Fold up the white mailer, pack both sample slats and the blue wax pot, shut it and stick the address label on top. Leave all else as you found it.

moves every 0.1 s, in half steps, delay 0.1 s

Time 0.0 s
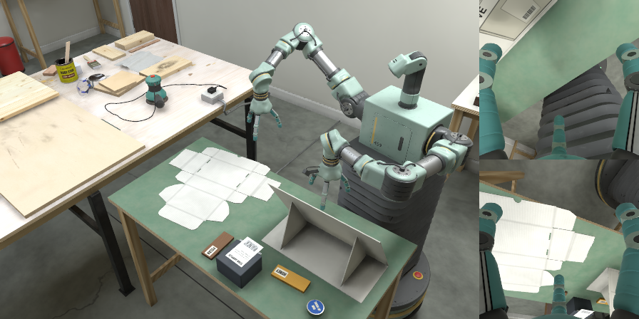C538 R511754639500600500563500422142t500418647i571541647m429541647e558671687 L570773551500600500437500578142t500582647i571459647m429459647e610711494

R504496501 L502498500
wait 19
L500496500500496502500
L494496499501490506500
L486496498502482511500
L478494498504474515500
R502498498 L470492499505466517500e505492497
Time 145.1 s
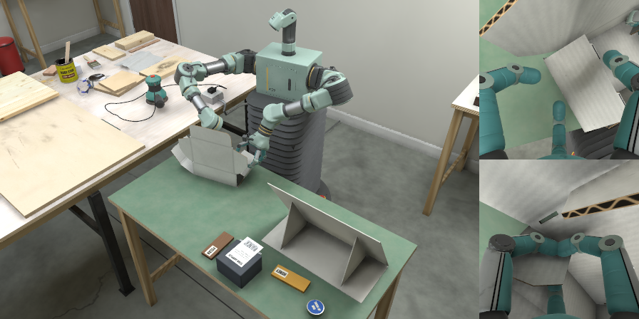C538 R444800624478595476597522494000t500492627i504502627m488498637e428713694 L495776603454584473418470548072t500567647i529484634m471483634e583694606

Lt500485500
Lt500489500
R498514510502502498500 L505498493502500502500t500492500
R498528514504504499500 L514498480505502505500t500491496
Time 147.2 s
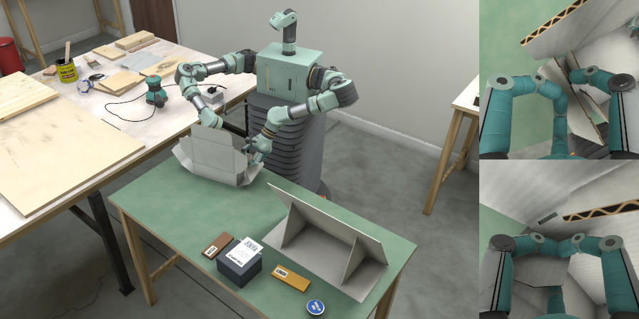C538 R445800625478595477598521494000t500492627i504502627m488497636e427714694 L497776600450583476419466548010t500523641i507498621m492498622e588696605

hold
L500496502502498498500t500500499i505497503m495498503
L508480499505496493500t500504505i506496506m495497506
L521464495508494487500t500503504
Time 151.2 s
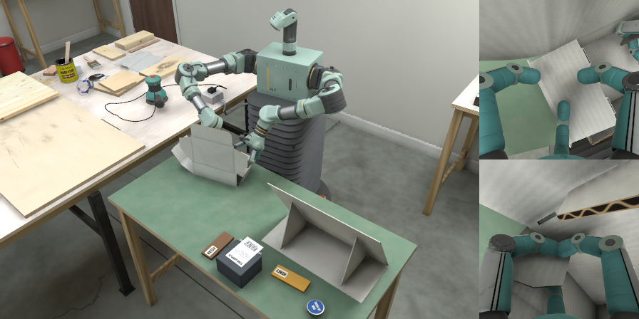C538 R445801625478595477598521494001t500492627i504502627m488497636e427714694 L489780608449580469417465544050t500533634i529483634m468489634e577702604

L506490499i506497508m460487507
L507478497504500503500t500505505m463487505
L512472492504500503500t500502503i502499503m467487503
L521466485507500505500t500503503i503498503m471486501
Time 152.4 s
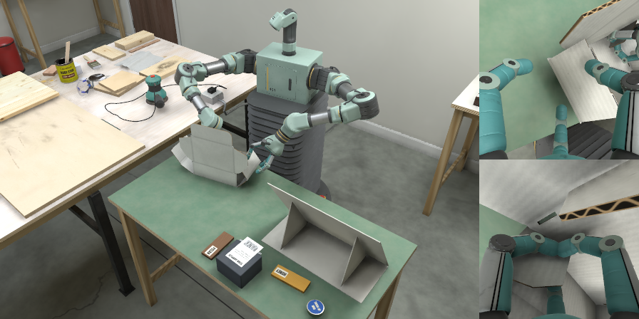C538 R445801625478595477598521494001t500492627i504502627m488497636e427714694 L505774599432572486429440536078t500545647i539477647m454477647e611711603

L509572497509500516500
L504546499
hold
L498504502500500502500
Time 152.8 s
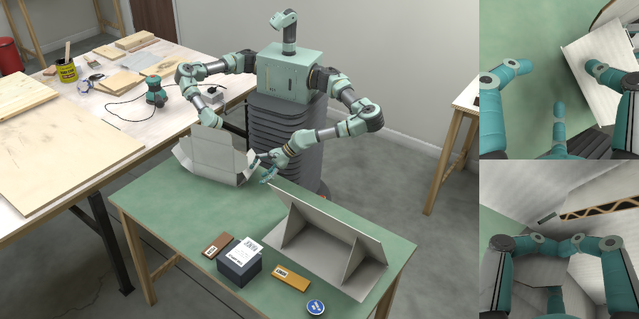C538 R445801625478595477598521494001t500492627i504502627m488497636e427714694 L507786598425566490435431533075t500545647i539477647m460477646e617724603

hold
hold
L498498502
hold
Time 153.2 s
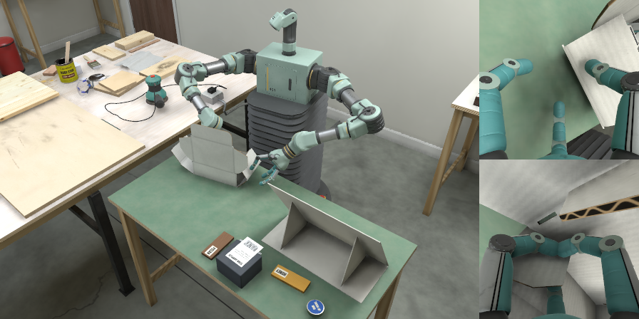C538 R445801625478595477598521494001t500492627i504502627m488497636e427714694 L507787598424565490436430533075t500545647i539477647m460477646e617725603

hold
hold
L496498501
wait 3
L482496513497498495500t500499499i498501499m502501499e475496494
L464492522495498493500t500495499i493504499m507504499e455494488
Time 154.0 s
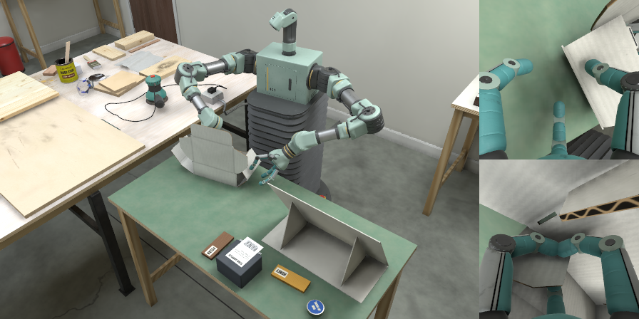C538 R445801625478595477598521494001t500492627i504502627m488497636e427714694 L507787597425565490436431533075t500545647i539477647m460477646e617725603

L448490532491498490500t500497497i497502497m503501499e434492485
L446490533490496488500t500495494i496502494m505503494
L448494534489496484500
L452492534485496481500t500496494i497501494m503502494
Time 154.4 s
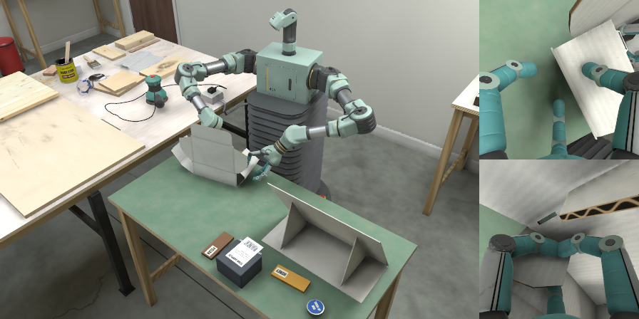C538 R445801625478595477598521494001t500492627i504502627m488497636e427714694 L499786602429569486431436535062t500539642i534481643m466480643e608723601

L456490531482496477500t500496494i497502494m503502494
L460492532478496474500t500497496i496502494m503502494
L462494530474494471500m503502495
L465494528474496471500t500499499
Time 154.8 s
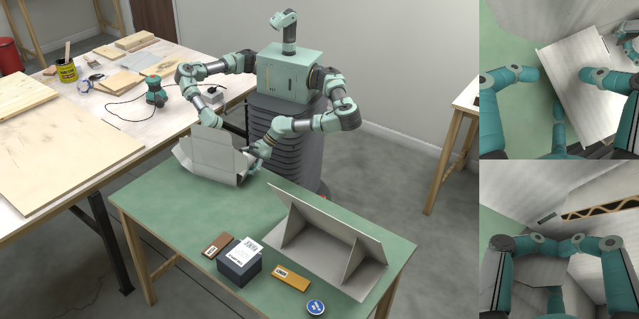C538 R445801625478595477598521494001t500492627i504502627m488497636e427714694 L492785607439575476423449539053t500535636i530483636m471482636e593719600

L476496520481496479500t500497498i498501499m502502499
Lt500491499i487508493m512509494
L495498503t500484495i479512488m520514488
L498498502t500488496i484510491m517513490
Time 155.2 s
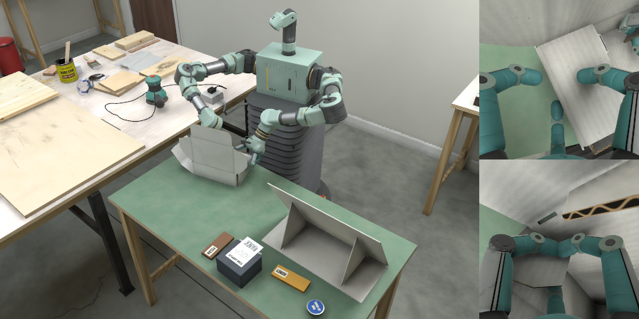C538 R445801625478595477598521494001t500492627i504502627m488497636e427714694 L489785610448579467417463542042t500530635i523487632m476483633e579712602

Lt500495495i497502499m505506497
Lt500504499i507496505m494499504
Lt500510502i515491507m482493508
Lt500511504i514492506m477490510
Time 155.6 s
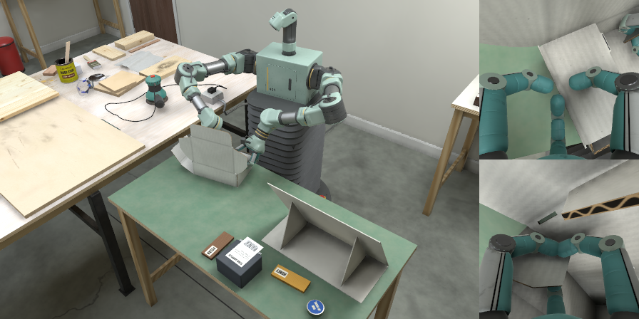C538 R445801625478595477598521494001t500492627i504502627m488497636e427714694 L489784610448579467417463542023t500523630i516491629m487490626e578711602

Lm476490508
Lm483493505
L499502506494498497500t500500501i498501499m501501500
L498506514481496491500t500495499i491505496m515508495
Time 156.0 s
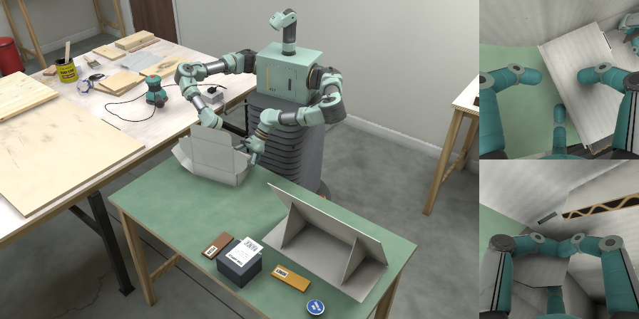C538 R445801625478595477598521494001t500492627i504502627m488497636e427714694 L489784610448579467417463542056t500533634i528484633m462480636e578712602

L496512522470494485500t500499499i499500499m509504499
L498516524463494479500t500494496i494503497m512506496
L500520522461494479500t500491495i491505495m513509494e388468540
L505524521459494477500t500488495i488507493m514510491e380468550
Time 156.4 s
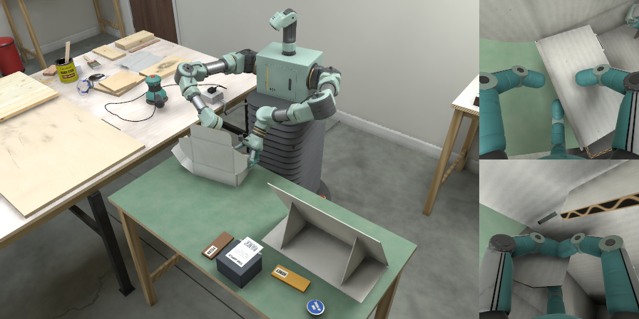C538 R445801625478595477598521494001t500492627i504502627m488497636e427714694 L489786612455576453413476544040t500529631i522487631m476483633e568708604

L505526517461496477500t500492498i493504497m508508494e378468560
L504524515461498477500t500495500i498501501m502505498e381472567
L506524513471500479500t500498502i501499504m496502502e405482559
L506522511482500485500i500500503
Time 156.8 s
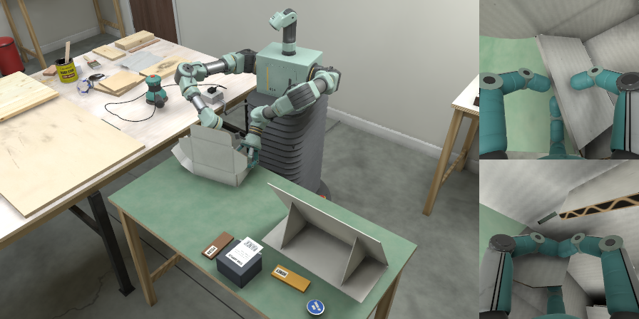C538 R445801625478595477598521494001t500492627i504502627m488497636e427714694 L490788613465568435411497545027t500524629i518489629m485487629e549702613

Lt500499502i499501502
Lt500499501i499501500m496502501
Lt500500501i499501500m496501501
Lm496501501
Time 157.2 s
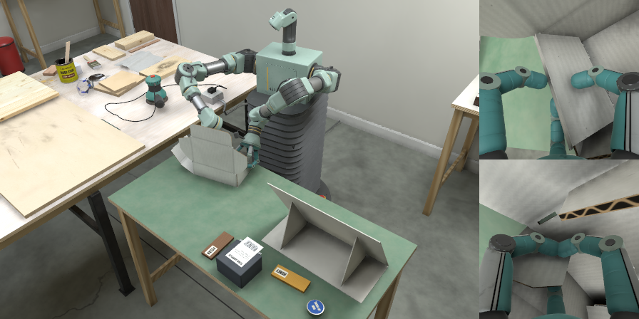C538 R445801625478595477598521494001t500492627i504502627m488497636e428714694 L490788615467565432411502545032t500525631i521488631m482486631e542700619

Li499501501m496501501
L506510499504494503500i499501501
L509502497507488507500t500499501
L509500495508486512500
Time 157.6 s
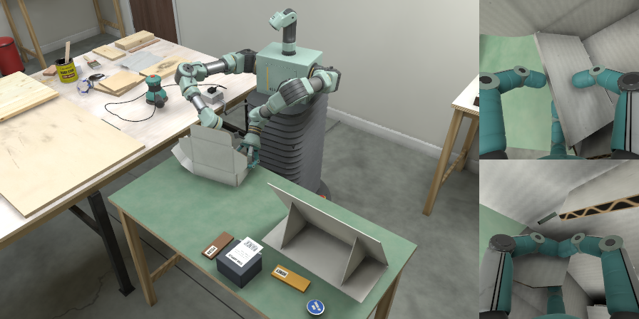C538 R445801625478595477598521494001t500492627i504502627m488497636e428714694 L490788615467565432410500544035t500526631i522487632m479486632e542700619

L509498495507488509500t500499501
L507502495503490507500e503504496
L505508497m499501500
L503516496e486504508
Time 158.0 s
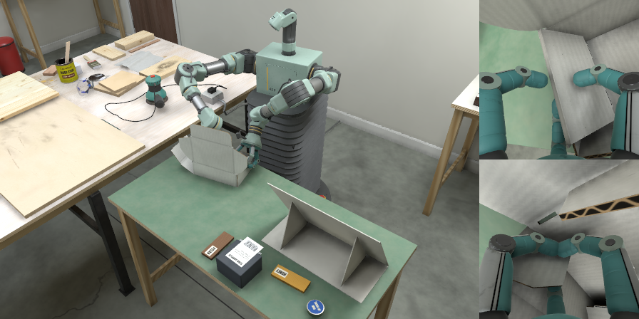C538 R445801625479595477598521494001t500492627i504502627m488497636e427714694 L491788615468566432408494538036t500528633i521488632m478486632e544701617

L503524496499498496500e485508506
L501526496e483510507
L501526496499500494500e485512506
L500522490i501500500
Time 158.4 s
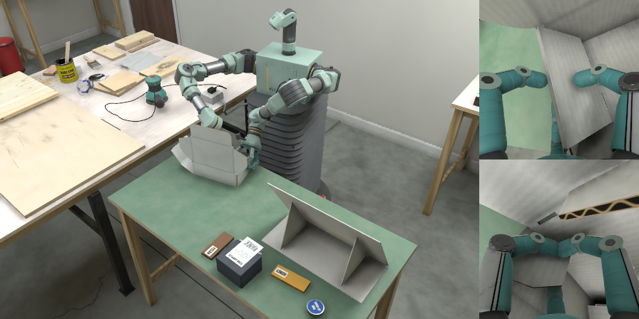C538 R445801625478595477598521494001t500492627i504502627m488497636e428714694 L490790614468565431407494537036t500528632i521488632m478485632e542701618

L498520486m498502500
L497516481
L498514477
L499512480
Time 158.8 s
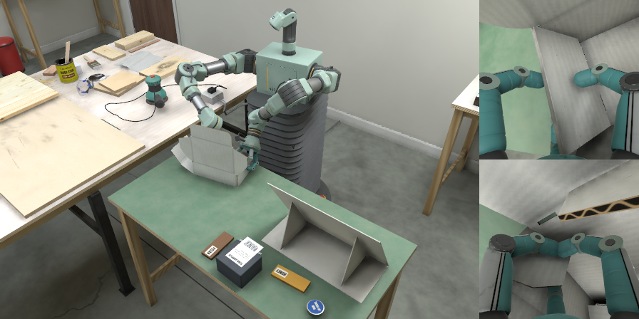C538 R445801625478595477598521494001t500492627i504502627m488497636e428714694 L489791614468566432408495538039t500529632i522486632m477484632e541701619

hold
hold
L501514492505500495500
L501520496512502492500
L499524496516502491500
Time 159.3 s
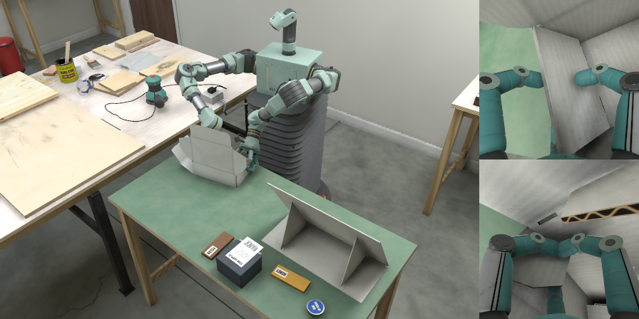C538 R445801625478595477598521494001t500492627i504502627m488496636e428714694 L489791613468566432408495538039t500529632i522487632m477483632e542702618

L499526496516502489500t500497501i500501500m499502501
L499528494516500489500t500499500m499501500
L499528492516498489500t500501500i500501500m499501500
L500528490514498488500t500499500
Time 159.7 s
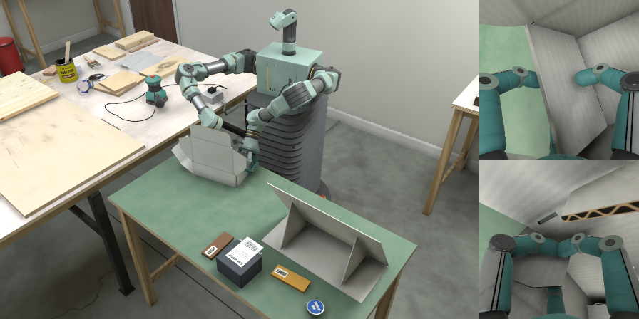C538 R445801625478595477598521494001t500492627i504502627m488496636e428714694 L488793613470573439408495540041t500530632i522485632m478482632e545703615

L500524488514498490500t500498501i498503499m499506500
L502520490510498491500t500494500i495506497m503508498
L502518490t500490498i490508494m508511495
L502518490i490508494
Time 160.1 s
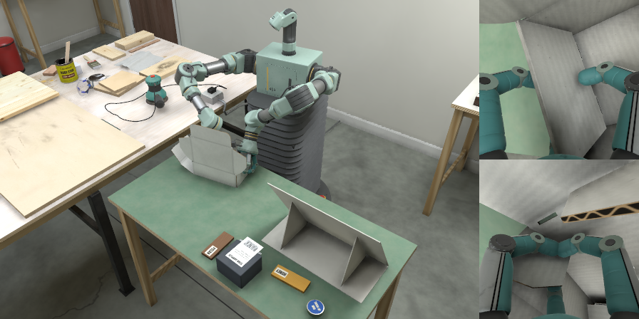C538 R445801625478595477598521494001t500492627i504502627m488496636e428714694 L488795612473579444408496539043t500534631i522485632m479482631e548704613

L501518492501498494500i491507495m507510496
L501516492t500491499i494507496m505509497
Lt500492500i496506497m504508498
Lt500493500i498505498m502507499
hold
L503516494503504496500t500497500i499502499m501503499
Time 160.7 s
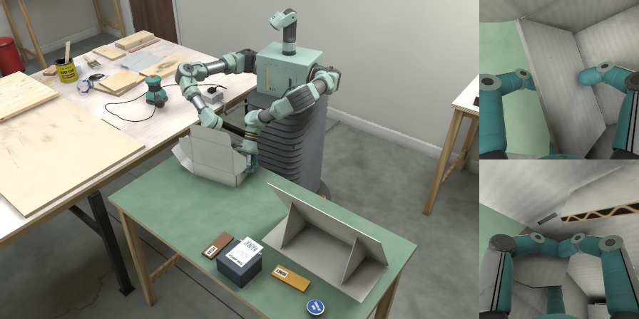C538 R445801625478595477598521494001t500492627i504502627m488496636e428714694 L488795612473579445408495539040t500534631i519486631m480483631e549704613

R496528510 L506514499506512501500t500499500i499500500m501500500
R496530510 L510512504511520504500t500501502i501499500m499499500
R496532510 L513510508513522506500
R496534511 L516504511515524509500
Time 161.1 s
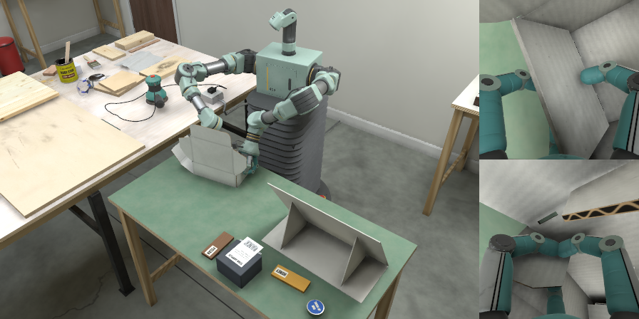C538 R445801624479595477598521494001t500492627i504503627m488496636e428714694 L488796612467580451411491545042t500537632i519485631m480482631e552705611

L516500513514524511500m499500500
R496536513 L516498513517524509500
L514496515521520508500t500495498
L514494515526516504500
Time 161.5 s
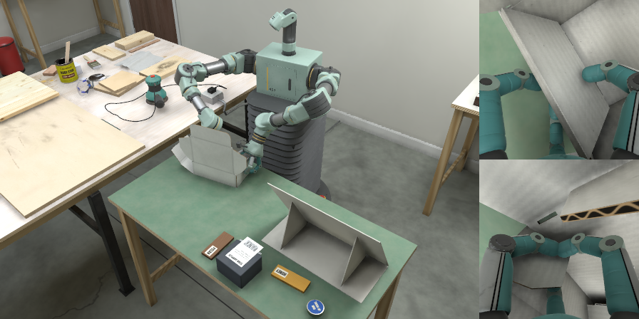C538 R445801624478595477598521494001t500492627i504503626m488496635e427714694 L490796615456582463419482556044t500539634i519485631m479482631e563707606

L514492515528514501500t500494497
L513492516531512499500e546490492
Rt500512493i485491487m535491468 L513490516529508495500t500495497e535484496
L511490518528504493500t500495498e518480501
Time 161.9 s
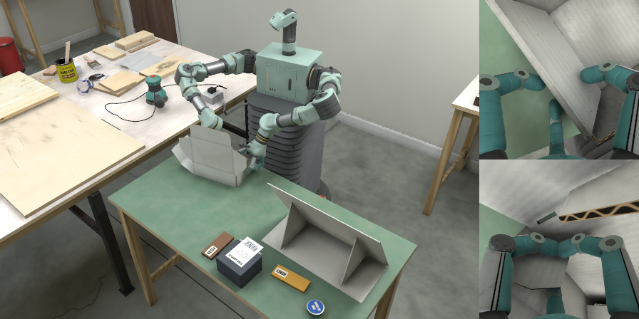C538 R445801624478595477598521494001t500492627i504503626m488495635e427714694 L492795618453586480424472558043t500536632i519485631m479482631e572708604

L511490518526502490500
L511492520524502488500t500496498
L511492518522500488500t500497497
L509494520520498487500
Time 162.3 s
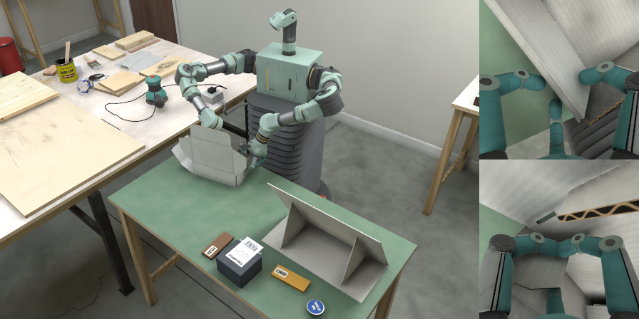C538 R445801624478595477598521494001t500492627i504503627m488495635e427714694 L495794621458591493423468555041t500534631i519485631m479482631e575704604

L509494520518498487500t500499498
L505496517514498490500
L502496511509500493500
Lt500499500
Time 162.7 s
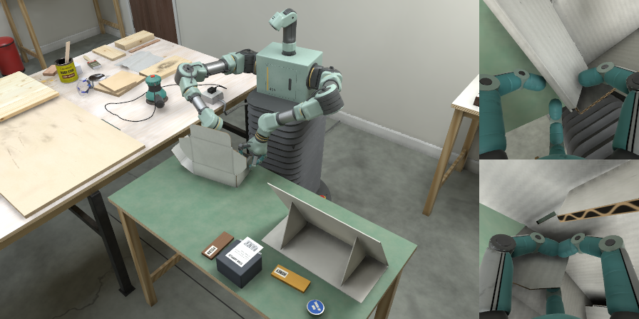C538 R445801624478595477598521494001t500492627i504503627m488495635e428714694 L496793624464593502420468551041t500533629i519485631m479482631e575703604

L500500502t500501500
hold
hold
hold
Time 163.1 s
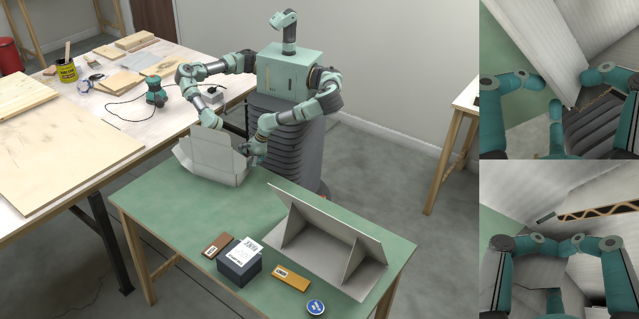C538 R445801624478595477598521494001t500492627i504503627m488495635e428714694 L496793625465594503420468551042t500535629i519485631m479482631e575703604

hold
L497498506503490494500
L496498510506478491500
L496496511508470487500
L496498510508466487500
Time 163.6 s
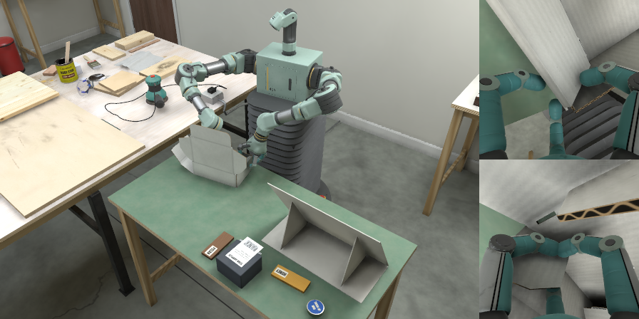C538 R445801624478595477598521494001t500492627i504503627m488495635e427714694 L496793626468595503415470544042t500535629i519485631m479482631e573702605

L495498507508466489500
L493498505510466490500e479494506
L493498503510468490500
L491498503510466490500
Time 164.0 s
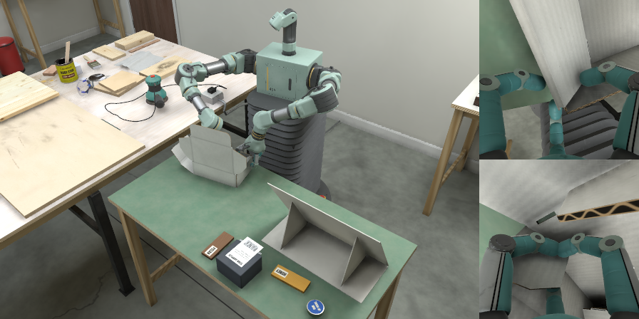C538 R445801624478595477598521494001t500492627i504503627m488495635e428714694 L496793627473596502407474525042t500535629i519485631m479482631e570702606

L494498501508466489500
L494498501508466491500
L494498499506468491500
L494500499506470491500
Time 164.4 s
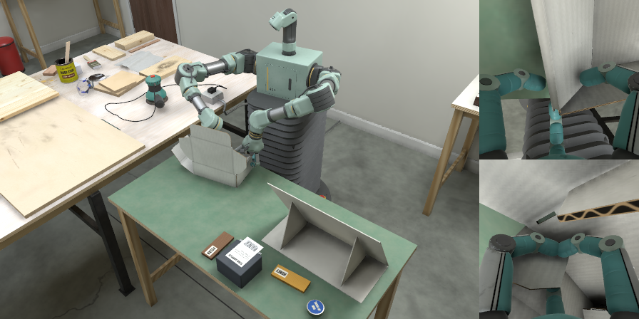C538 R445801624478595477598521494001t500492627i504503627m488495635e428714694 L495792627478598502402478504042t500535629i519485631m479482631e567701607

L493498495503476492500
L491498490501484494500
L491498490
L492500488
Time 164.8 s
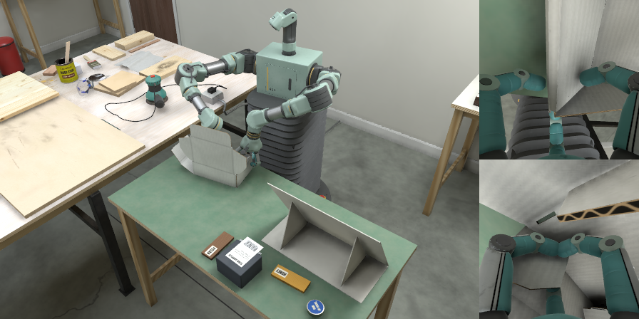C538 R445801624478595477598521494001t500492627i504503627m488495635e428714694 L494792626482598502402482491043t500535629i519485631m478481631e564701607

L493500491500498498500
hold
Lm502502499
hold
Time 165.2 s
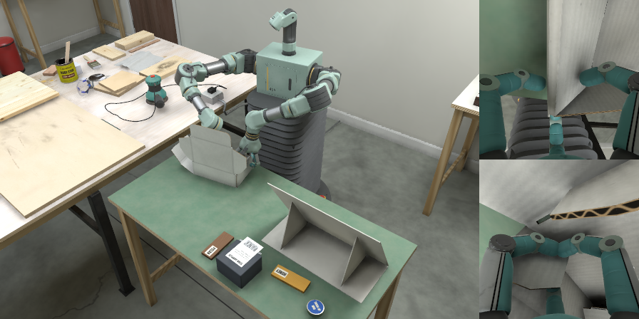C538 R445801624478595477598521494001t500492627i504503627m488495635e428714694 L494792625483599502402483490043t500535629i519485631m478481631e563701608

hold
L498500500496510499500t500497502i503503502m497505502
L500500500494520497500t500494502i499505499m500506500
L500502502493526495500t500492501i495506497m505508498
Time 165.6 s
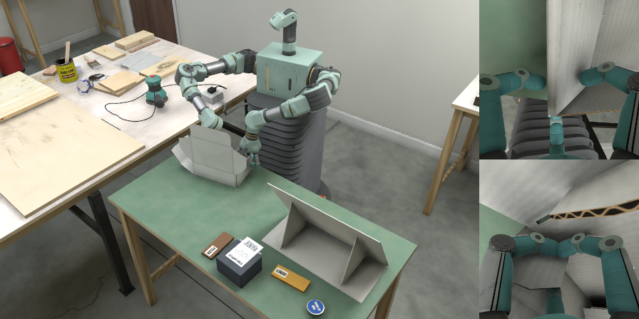C538 R445801624478595477598521494001t500492627i504503627m488495635e428714694 L494792624483599501402483493042t500534630i521486632m477483632e563701608

L502502502493526495500t500490498i489507493m513508493
L500502502495518495500t500486494i482511487m520510487
L500502500497512493500t500485493i479513484m523510484
R494532513 L498502502499504494500t500492496i483512487m517505489
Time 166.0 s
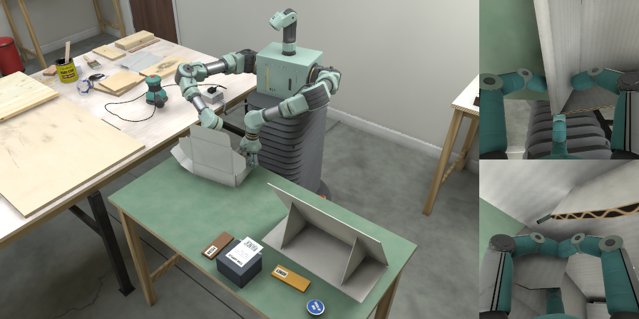C538 R445801624478595477598521494001t500492627i504503627m488493634e428714694 L495793624486599499401486506024t500522628i515488629m483491628e562700609

L498502502499500494500t500491498i483513489m516504493
L496502501499496494500
L498506502499492494500t500494499i485512490m514501494
L498510502499490494500t500498499i490510493m512498495
